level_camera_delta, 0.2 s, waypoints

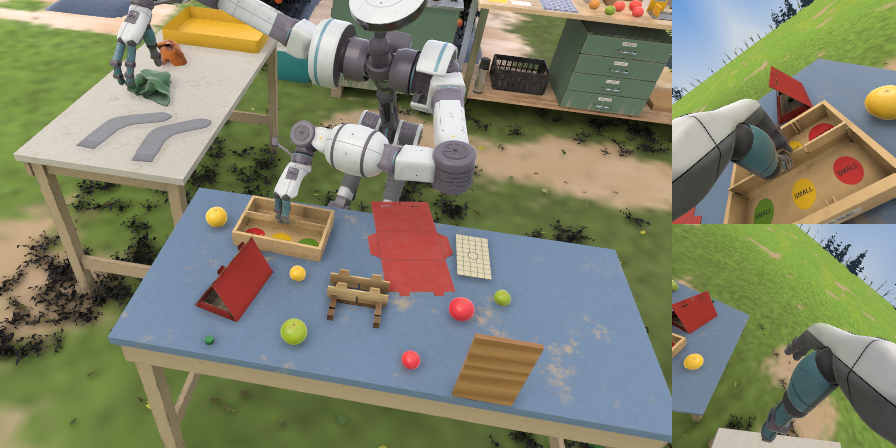R -521 656 1396, 0 100 0, -38 0 -92, 119, tips 21 -14 152, 30 130 154, 6 130 155. L -95 1005 1184, -6 99 -12, 23 13 97, 0, tips 22 -48 153, 30 -68 156, 6 -68 154. Base. Camera 1074, 4 65 75, 100 -6 0

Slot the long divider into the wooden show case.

R500500500 L500507500500500500500t503487496i499508497m500505497 B500500500
